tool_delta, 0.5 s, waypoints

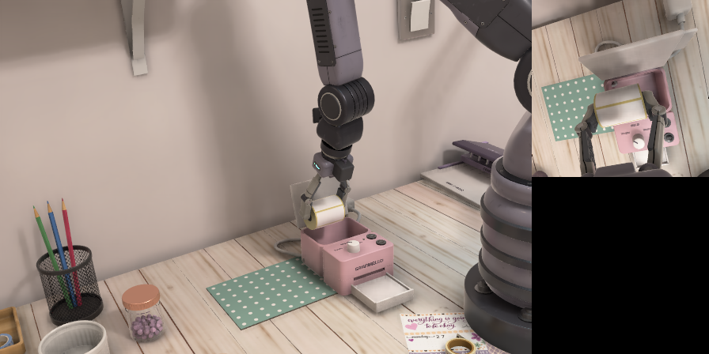R 50 423 911, -19 93 31, 88 3 47, 53. Camera 538, -4 37 93, 100 10 0

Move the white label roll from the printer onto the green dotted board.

R484408520510527479491
